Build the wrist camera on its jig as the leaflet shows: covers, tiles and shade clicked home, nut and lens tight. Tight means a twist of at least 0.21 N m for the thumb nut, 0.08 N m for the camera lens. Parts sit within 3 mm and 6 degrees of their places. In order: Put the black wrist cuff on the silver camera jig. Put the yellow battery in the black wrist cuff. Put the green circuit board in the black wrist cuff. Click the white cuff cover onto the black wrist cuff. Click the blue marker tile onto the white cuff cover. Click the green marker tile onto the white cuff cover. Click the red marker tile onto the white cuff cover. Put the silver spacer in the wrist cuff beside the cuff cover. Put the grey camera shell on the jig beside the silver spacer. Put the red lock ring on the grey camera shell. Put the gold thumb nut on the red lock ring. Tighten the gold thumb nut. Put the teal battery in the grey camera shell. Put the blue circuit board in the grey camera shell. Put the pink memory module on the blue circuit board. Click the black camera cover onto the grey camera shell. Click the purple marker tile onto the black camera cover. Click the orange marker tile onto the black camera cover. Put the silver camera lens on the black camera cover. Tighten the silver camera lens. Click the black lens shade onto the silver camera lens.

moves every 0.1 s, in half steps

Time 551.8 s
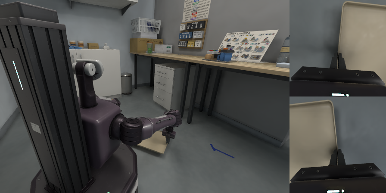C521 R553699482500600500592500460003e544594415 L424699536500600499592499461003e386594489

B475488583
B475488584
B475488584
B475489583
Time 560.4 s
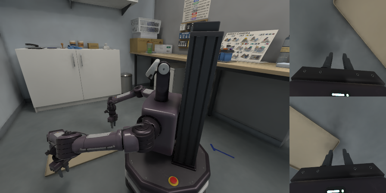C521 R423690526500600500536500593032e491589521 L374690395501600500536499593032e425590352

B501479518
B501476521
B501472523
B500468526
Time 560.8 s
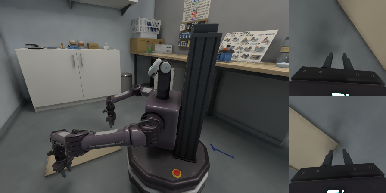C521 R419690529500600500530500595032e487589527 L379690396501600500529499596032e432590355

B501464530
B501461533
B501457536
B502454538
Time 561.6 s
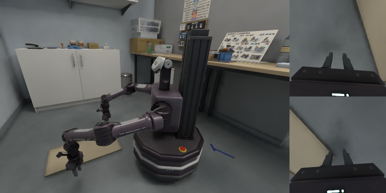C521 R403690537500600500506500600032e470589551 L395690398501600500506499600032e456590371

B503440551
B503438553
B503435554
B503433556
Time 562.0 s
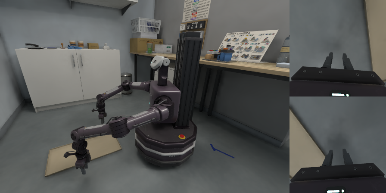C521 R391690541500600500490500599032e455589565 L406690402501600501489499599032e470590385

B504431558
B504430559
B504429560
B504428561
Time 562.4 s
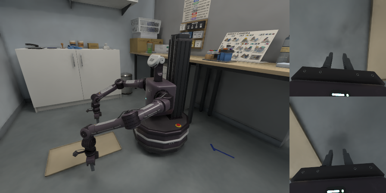C521 R377690542500600500472500596032e436589578 L417690408500600501471500596032e483590403

B504426561
B504425562
B504425563
B505425563
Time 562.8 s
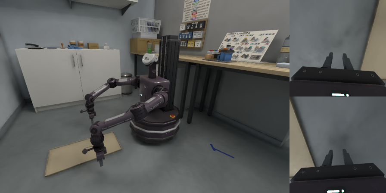C521 R362690541500600500454500589032e413589587 L427690418500600501454500589032e493590425

B505426563
B504426563
B504425563
B504426561
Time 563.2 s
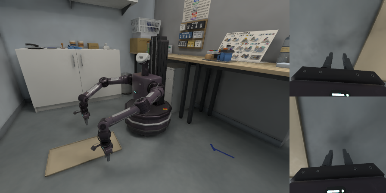C521 R348690537500600500438500578032e389589592 L436690428500600501438500578032e499590448

B504427561
B504428561
B504430559
B504431557
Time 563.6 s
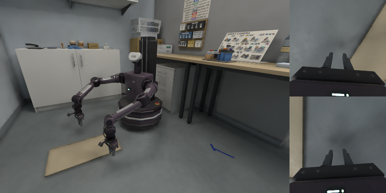C521 R335690530500600500425500566032e366589592 L441690440500600501424500565032e500590471

B504432556
B503435555
B503437553
B503439551
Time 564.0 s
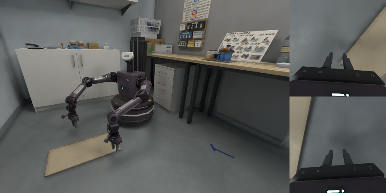C521 R325690523500600500415500552032e344589589 L445690451500600501415500552032e497590492

B503442549
B502444547
B502447545
B502450542
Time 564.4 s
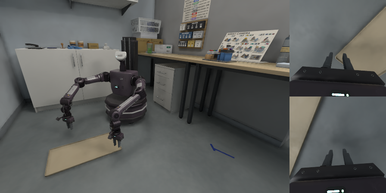C521 R318690515500600500408500540032e327589583 L446690461500600501408500539032e492590509

B502453539
B501457536
B501460534
B501463531
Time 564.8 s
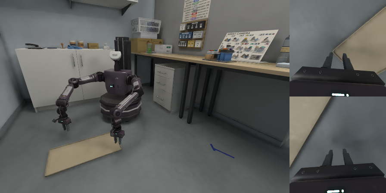C521 R313690508500600500404500529032e314589576 L446690468500600501404500529032e486590522

B501467528
B501471524
B501475521
B500479518
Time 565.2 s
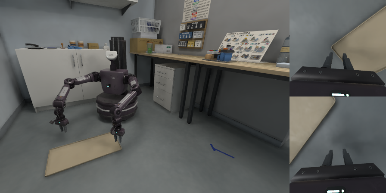C521 R310690503500600500403500522032e306589571 L446690473500600501402500522032e481590530

B500483515
B500486512
B500490508
B500495504
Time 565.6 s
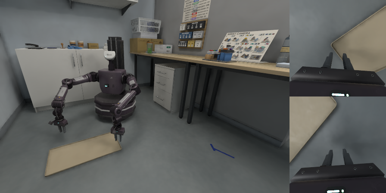C521 R308690501500600500402500519032e302589569 L446690476500600501402500519032e479590534

B500497502
B502493506
B504485514
B506476522
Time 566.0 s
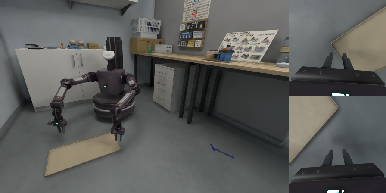C521 R308690498500600500401500516032e300589566 L446690476500600501401499516032e478590535

B508467529
B511459536
B514453543
B515447548
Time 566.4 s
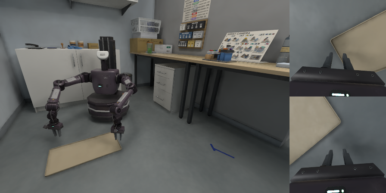C521 R305690485500600500400500505032e290589553 L445690480500600501400499504032e470590542

B516443552
B518439556
B519436558
B520434560
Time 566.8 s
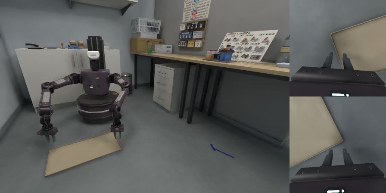C521 R304690466500600500401500488032e278589531 L442690485499600501401500487032e457590550

B520434560
B519435559
B518437557
B518440555
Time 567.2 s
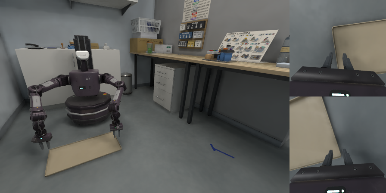C521 R306690449500600500404500472032e269589505 L439690489499600500404500472032e442590556

B516445551
B514451545
B512457539
B510464533
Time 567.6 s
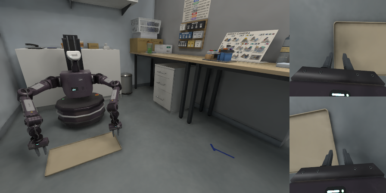C521 R311690432500600500409500458032e266589484 L436690492499600500410500457032e430590559

B507472525
B505480517
B503489510
hold
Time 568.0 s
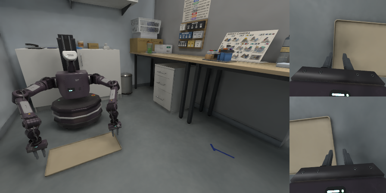C521 R313690427500600500412500453032e265589475 L435690493499600500412500453032e425590560

hold
hold
hold
R502514508 L500514508
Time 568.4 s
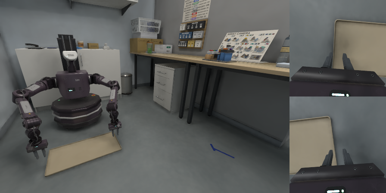C521 R313690427500600500411500454032e265589475 L435690493499600500412500453032e425590560

R506530515 L503530518
R507542519500498500500 L504542524500498500500
R507542519 L505542526
R505542519500498500500 L504540524
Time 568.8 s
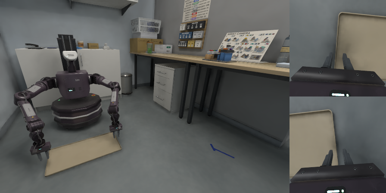C521 R314699431500600500412500453032e266594476 L436699498499600500412500452032e426594562

R504536517 L503536520
R504530509 L503530512
R501524504 L501524506
R500518500 L500518500
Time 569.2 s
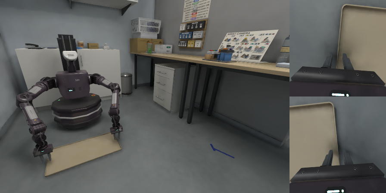C521 R315706433500600500412500452032e268598476 L437706500499600500412500452032e426597563

R498514500 L498516500
R500512500 L498512500
R500508500 L500506500
L500502500500498500500
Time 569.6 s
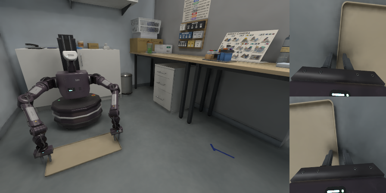C521 R315709433500600500412500452032e269599477 L437709500499600500412500452032e425599562

hold
hold
R500500500500500500468 L500498500500500500468
hold
R500498502
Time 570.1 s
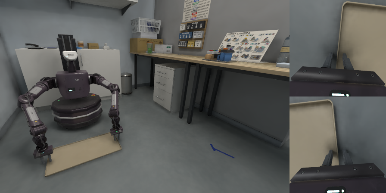C521 R315709433500600500412500452032e270600477 L437709500499600501413499452028e424599562

hold
hold
hold
hold
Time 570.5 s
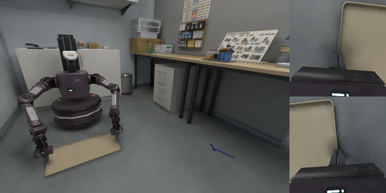C521 R315709433500600500412500452003e269600477 L437709500499600501412500452003e424599562

hold
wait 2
R500494502 L498496500
R500490502 L498490500
R500482500 L500482500
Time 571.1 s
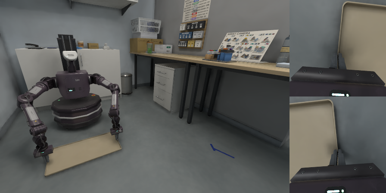C521 R315708433500600500412500452003e269599477 L437708500499600501412500452003e425599562

R500476500 L500476500
R500472500 L500472500
R500470500 L500470500
R500470500 L500470500
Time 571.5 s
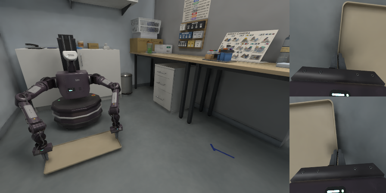C521 R315702433500600500412500452003e267596476 L437702500499600501412500452003e426596563

R500472500 L500472500
R500480500 L500480500
R500486500 L500486500
hold
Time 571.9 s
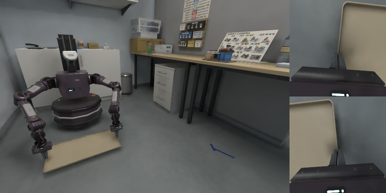C521 R315699433500600500412500452003e265594476 L437699500499600501412500452003e427594564

hold
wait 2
R500494502 L500494500
R500488502e502490500 L500488500e497490497
R500480500e502482500 L498480500e497482497
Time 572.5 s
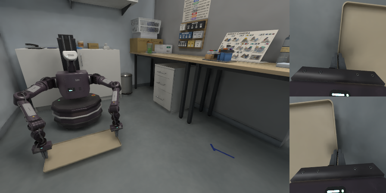C521 R315698433500600500412500452003e265593476 L437698500499600501412500452003e428593564

R500474500e504478501 L498472500e498478499
R500470500e505474503 L500468500e497474497
R500464500e504468501 L500464500e497468497
R500458502e500466500 L500458500e498468500
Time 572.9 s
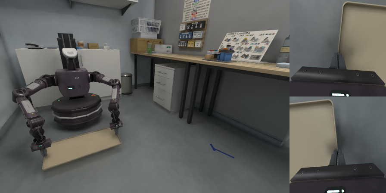C521 R315692433500600500412500452003e265586476 L437692500499600501412500452003e428586564

R500452502e498464500 L500454500e500464502
R500460500e500468500 L498460500e498468499
R500468500e504474501 L498468500e497474497
R500468502e504472501 L500468502e498472499
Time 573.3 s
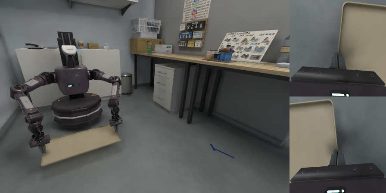C521 R315684433500600500412500452003e265579475 L437683500499600501412500452003e428579565

R500468502e504472501 L500468500e498472499
R500468500e504474501 L500468500e497474497
R500468500e504474501 L498468500e497474497
R500466500e502472501 L500466500e497474497
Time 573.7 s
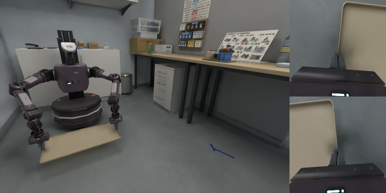C521 R315677433500600500412500452003e265572475 L437677500499600501412500452003e428572565

R500468502e504474501 L500468500e497474497
R500468502e504474501 L498468500e497472497
R500468500e504472501 L498468500e497472497
R500468500e502472501 L500466500e497474497
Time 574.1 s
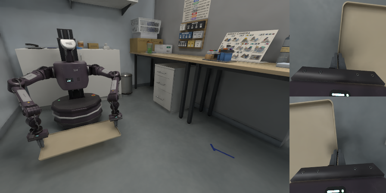C521 R315670433500600500412500452003e265566475 L437670500499600501412500452003e428566565

R500468502e504474501 L500468500e497474497
R499468502e502474501 L498468500e497472497
R500468500e504474501 L498468500e497472497
R500470500e504474501 L500470500e495476497
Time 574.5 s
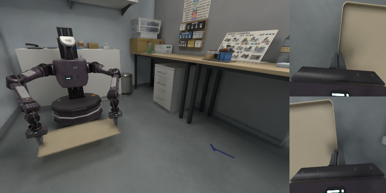C521 R315664433500600500412500452003e264560475 L437664500499600501412500452003e428559565

R500470502e506472500 L500470500e495476497
R500464502e504470501 L499464502e498470499
R500462500e504470501 L498462500e498468499
R500464500e504470501 L500464500e497470497
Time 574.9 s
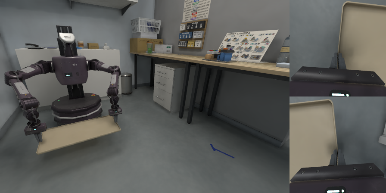C521 R315658433500600500412500452003e265553475 L437658500499600501412500452003e428553565

R500470502e504474501 L500470500e495474495
R500466502e504472501 L500466500e495472497
R498464500e504468501 L498464500e495470497
R500460500e506466500 L498460500e497466497
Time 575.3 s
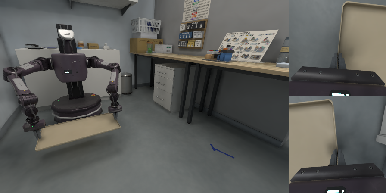C521 R315650433500600500412500452003e265546475 L437650500499600501412500452003e428546565

R500464502e504468501 L499462502e497466497
R500464502e504470501 L500464500e497470497
R498466500e504472501 L498466500e497472497
R498466500e504470501 L498466500e495472495
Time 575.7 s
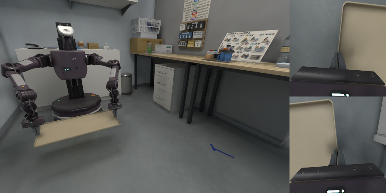C521 R315643433500600500412500452003e264539475 L437643500499600501412500452003e428538565

R500462502e504466501 L500462500e495468495
R500462502e504468501 L500464502e497468497
R500466502e504472501 L499466502e497470497
R500468500e504472501 L498466500e495472495
